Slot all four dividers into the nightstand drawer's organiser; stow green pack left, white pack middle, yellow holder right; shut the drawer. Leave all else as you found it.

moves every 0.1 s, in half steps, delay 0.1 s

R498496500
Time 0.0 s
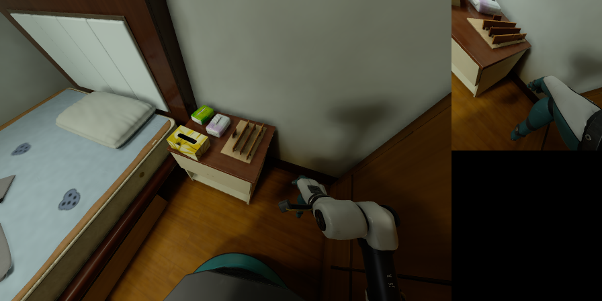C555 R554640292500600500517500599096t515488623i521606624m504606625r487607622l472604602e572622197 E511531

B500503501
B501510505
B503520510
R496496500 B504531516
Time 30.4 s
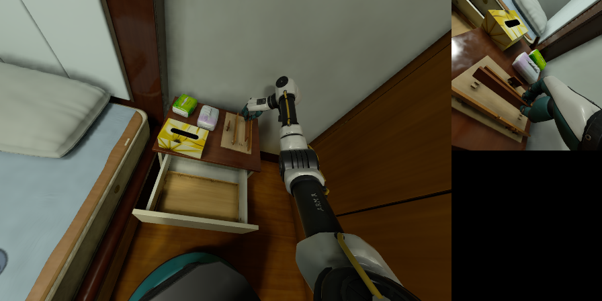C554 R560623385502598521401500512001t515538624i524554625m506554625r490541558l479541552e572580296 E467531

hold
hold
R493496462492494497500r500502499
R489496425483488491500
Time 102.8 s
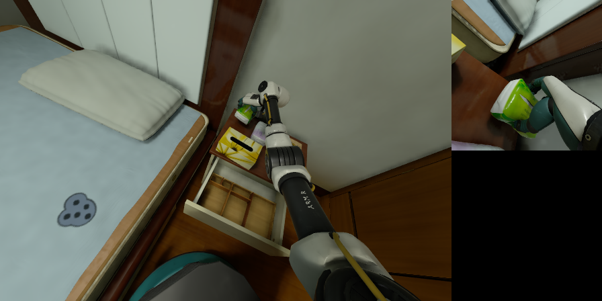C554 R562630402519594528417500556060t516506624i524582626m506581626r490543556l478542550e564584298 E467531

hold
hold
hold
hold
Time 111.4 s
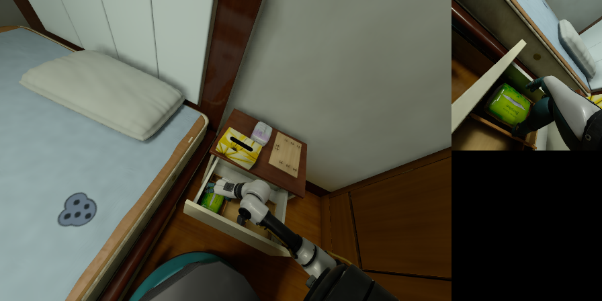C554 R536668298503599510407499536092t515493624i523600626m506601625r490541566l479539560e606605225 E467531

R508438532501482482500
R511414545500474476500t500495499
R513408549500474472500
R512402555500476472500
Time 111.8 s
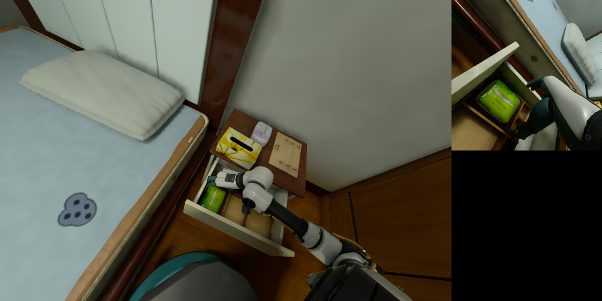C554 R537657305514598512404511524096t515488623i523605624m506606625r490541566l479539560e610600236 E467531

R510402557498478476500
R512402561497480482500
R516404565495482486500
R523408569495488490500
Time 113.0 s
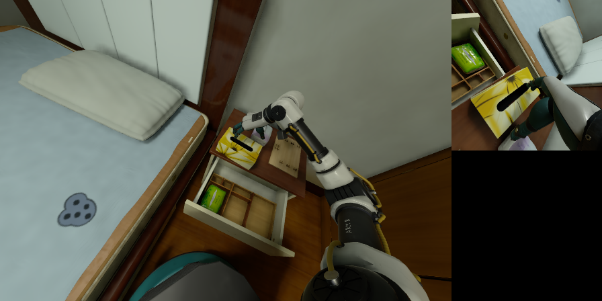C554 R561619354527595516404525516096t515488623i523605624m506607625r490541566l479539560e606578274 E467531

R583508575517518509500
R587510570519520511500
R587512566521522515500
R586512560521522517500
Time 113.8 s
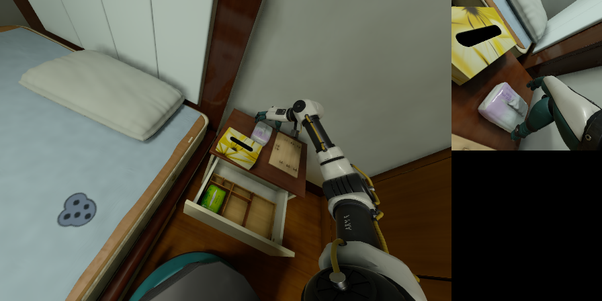C554 R587626379515594530409501542096t515488623i523605624m506607625r490541566l479539560e605578276 E467531

hold
R500496496
hold
hold
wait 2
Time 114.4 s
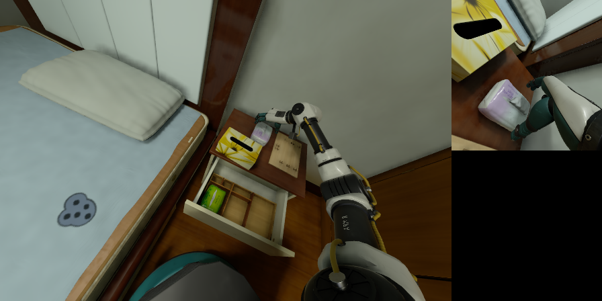C554 R588628379515594531410500543096t515488623i523605624m506607625r490541566l479539560e604579276 E467531

R498494494
hold
hold
R500494496
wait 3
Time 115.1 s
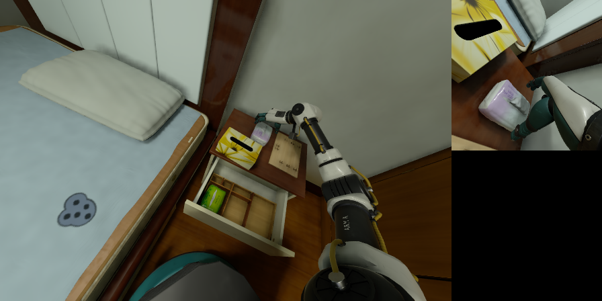C554 R587628379515594531410500543096t515488623i523605624m506607625r490541566l479539560e605579276 E467531

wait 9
R502514498
R504534498500498500500
R504546498
R500540498
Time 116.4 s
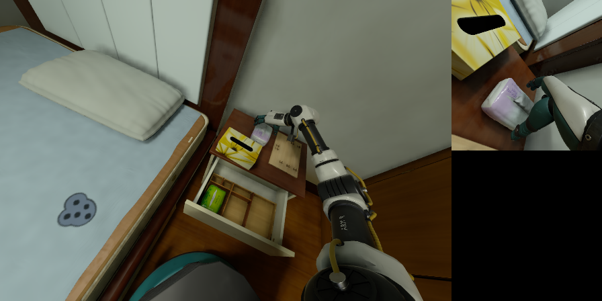C554 R588634379514594531409500542096t515488623i523605624m506607625r490541566l479539560e602582277 E467531

R498532496
R500526496
R500514496
hold
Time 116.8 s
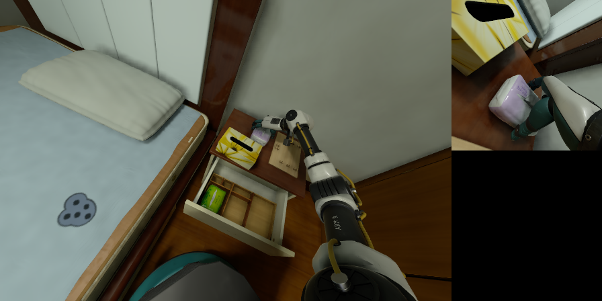C554 R588640379514594531409500542096t515488623i523605624m506607625r490541566l479539560e599585277 E467531

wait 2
Rt500505501i500498501m500497500
Rt500517501i500483501m500488500
Rt500516501m500487500
Rt500513500m500488500
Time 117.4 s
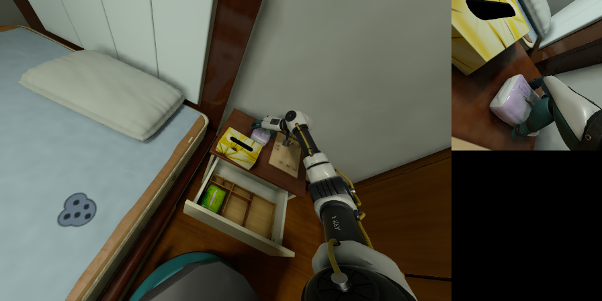C554 R588640379514594531409500542094t515493624i523601625m506603625r490541566l479539560e599586277 E467531

Rt500509500i500494500m500488500
Rt500500501i500493500m500488500
Rt500499500
Ri500493500m500495500
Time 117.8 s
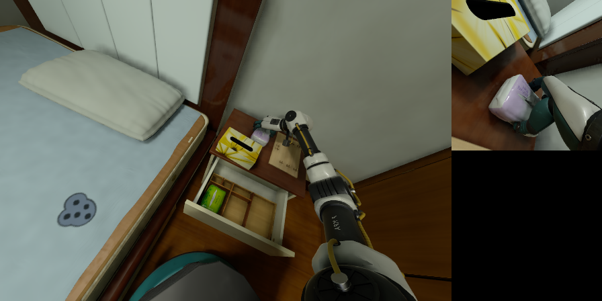C554 R588641379514594531409500542075t515500624i523590625m506591625r490541566l479539560e599586277 E467531

Rt500503501m500495500
Rt500506501i500497501m500498500
Rt500511502i500496501m500496500r500500499l500500498
Rt500516501i500494500m500494499r500500497l501500497
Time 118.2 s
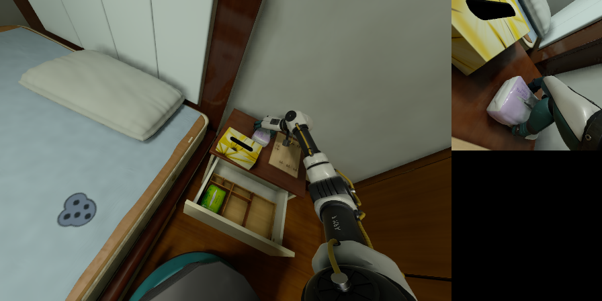C554 R588640379514594531409500542077t515495624i523587625m506588626r490541566l479539560e599585277 E467531

Rt500515501
Rr500500497l501501497
Rt500511500i500494500m500494499r500500497
R500482496l501500498
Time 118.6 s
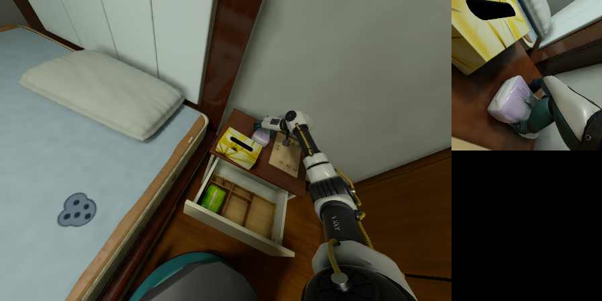C554 R588640379514594531409500542069t516502625i523584625m507587625r490541562l479539556e599585277 E467531

R500466496r500500497l500500498
R500446498t500511501i500494500m499494500l500500498
R500434496m499493500r500501497l500500498
R500446496i500494500r500501497l500501498
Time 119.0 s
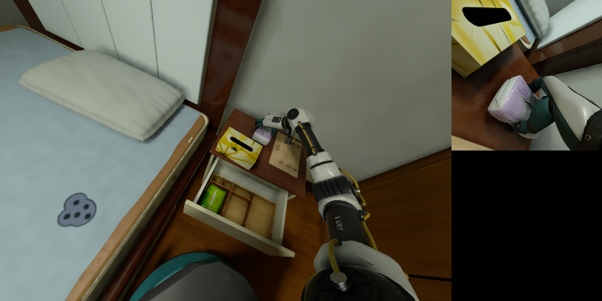C554 R588634379514594531409500542066t516503625i524583625m506585625r490541559l479540554e603581276 E467531

R500470496t500511500
Rr500501498
Rm500495499l500501499
R500494496r499501499
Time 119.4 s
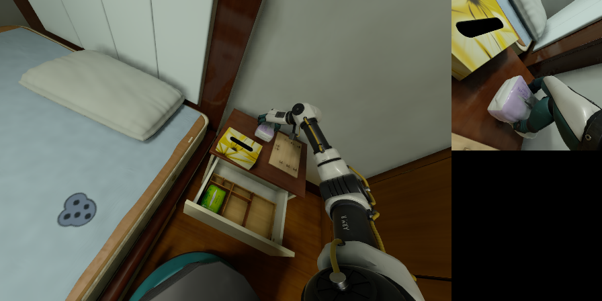C554 R588629379514594531409500542065t516504625i524583625m506584625r490542557l478541552e604579276 E467531

Rr499501499l500501499
Ri500494500
hold
hold
hold
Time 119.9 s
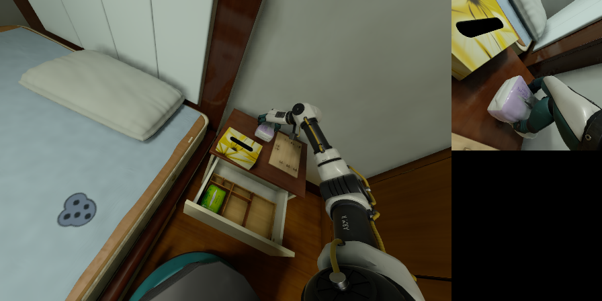C554 R588629379514594531409500542064t516504625i524582626m506584625r490543556l478542551e604579276 E467531

hold
hold
hold
hold
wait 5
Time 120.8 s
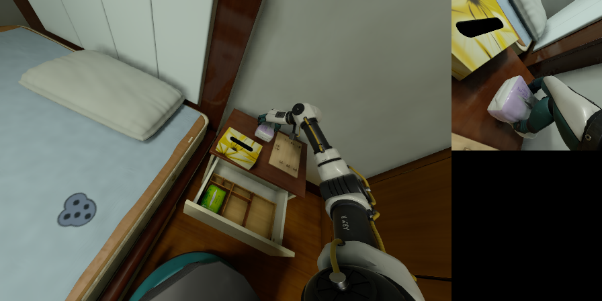C554 R588629379514594531409500542064t516504625i524582626m506584625r490543556l478542551e604579276 E467531

hold
hold
hold
hold
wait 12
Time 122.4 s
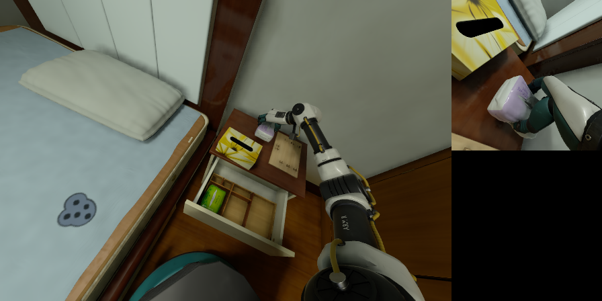C554 R588629379514594531409500542064t516504625i524582626m506584625r490543556l478542551e604579276 E467531

hold
hold
R470478508500490498500
R439462520500478496500
R418446526498468494500
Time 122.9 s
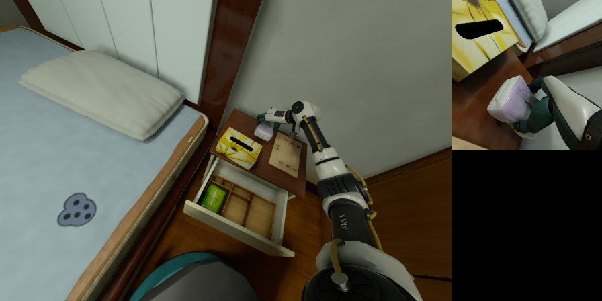C554 R585627380514594531408501538064t516504625i524582626m506584625r490543556l478542551e602580277 E467531

R421438523495466492500
R457424515493472486500m500494499
R500416502491478483500
R532426474487484483500
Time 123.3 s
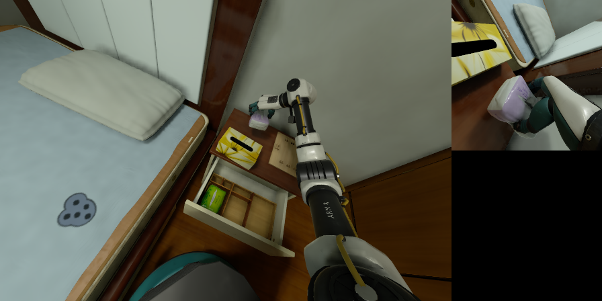C554 R574613384515594531402511516064t516504625i524582626m507584625r490543556l478542551e586580291 E467531

R539446453485490489500
R529470460489496493500
R513486479
hold
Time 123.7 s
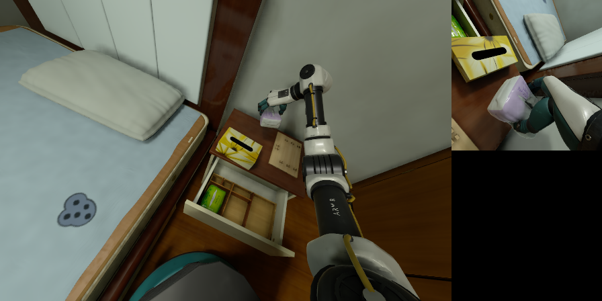C554 R580606378520595526402517510064t516504625i524582626m507584625r490543556l478542551e589577291 E467531

hold
R500494496500500500500
hold
B497501499
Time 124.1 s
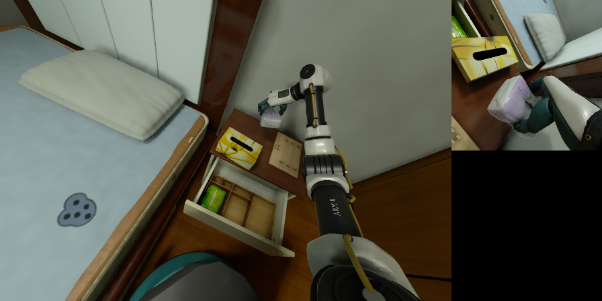C554 R580606378520595525402517510064t516504625i524582626m507584625r490543556l478542551e589577290 E467531

B489504495
B476509489
B463514484
B452518480
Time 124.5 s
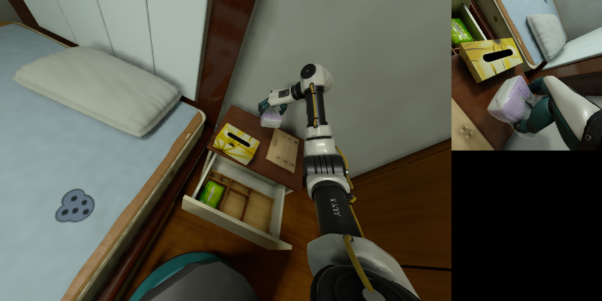C554 R585604377520595524402518512064t516504625i524582626m507584625r490543556l478542551e591574291 E467531

B446521477
B444522476
B445521476
B451519479
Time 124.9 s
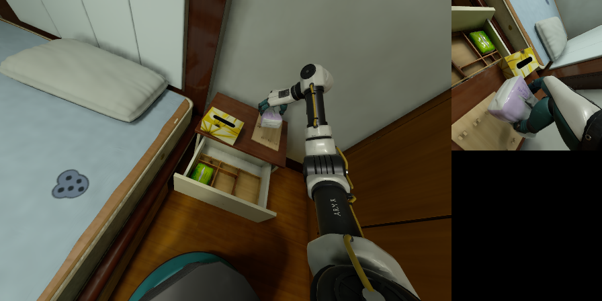C554 R584602377520595525402517511064t516504625i524582626m507584625r490543556l478542551e591573293 E467531

B459516482
B470512487
B483506492
hold
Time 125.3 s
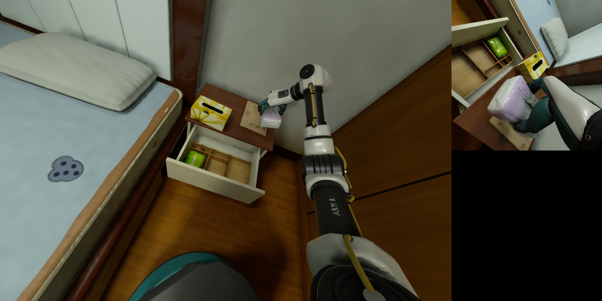C553 R582602383520595525402517511064t516504625i524582626m507584625r490543556l478542551e591574297 E467531

hold
hold
hold
hold
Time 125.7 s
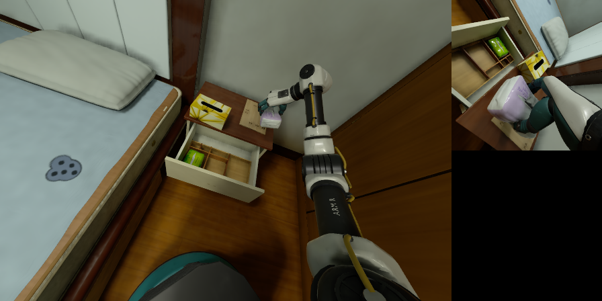C554 R580605381520595525402517511064t516504625i524582626m507584625r490543556l478542551e589575294 E467531

hold
hold
hold
hold
hold
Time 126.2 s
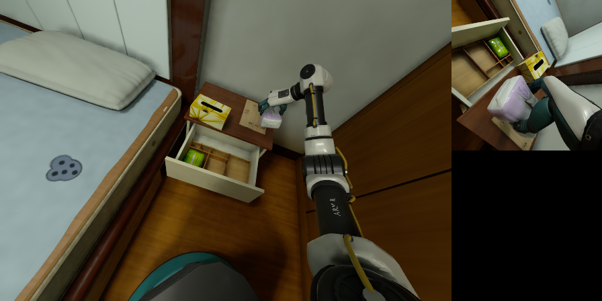C553 R580603382519595525402517510064t516504625i524582626m507584625r490543556l478542551e589574295 E467531

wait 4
R477514481496500500500
R452534465490500501500
R433552452486500501500
R431554448488500501500
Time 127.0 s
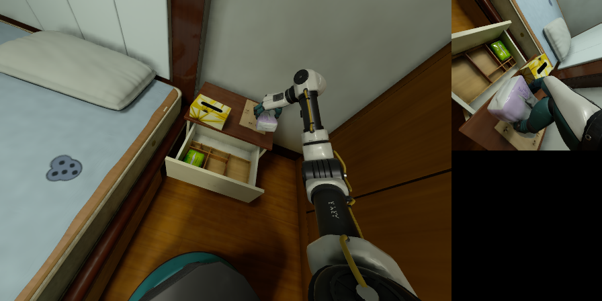C553 R574608378520596521402518509064t515504625i524582626m507584625r490543556l478542551e590577292 E467531

R428558444490500503500
R428558442490500503500
R428558442492502504500
R428560444494504504500
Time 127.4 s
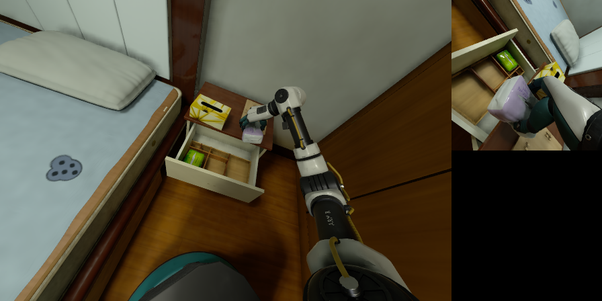C553 R561621366519597514402518508064t515504625i524582626m507584625r490543556l478542551e594584286 E467531

R432564446494504506500
R433568450497506508500
R437572454499506510500
R439576458499508512500
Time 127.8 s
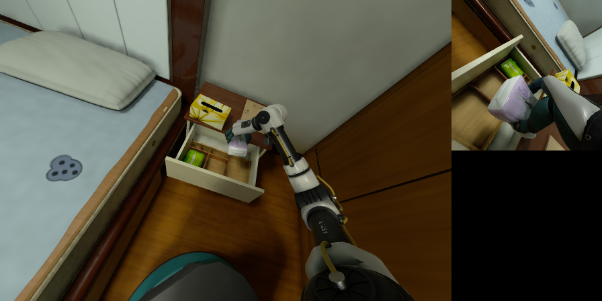C553 R548635355515598510402514511064t515504625i524582626m507584625r490543556l478542551e594593278 E467531

R443580462499508514500
R446582465501510514500
R454584469503512514500
R464580476505512512500
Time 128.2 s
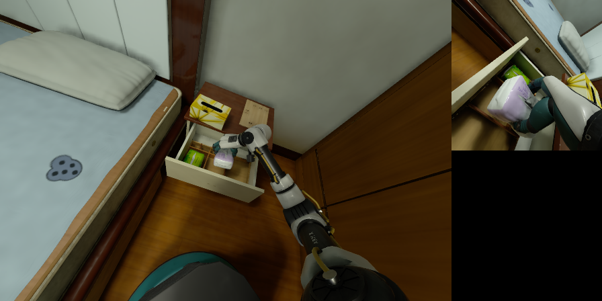C553 R537652347507599508402506517064t515504625i524582626m507584625r490543556l478542551e589604269 E467531

R477572483504508508500
R487556491504504504500
R496530494502502502500
hold
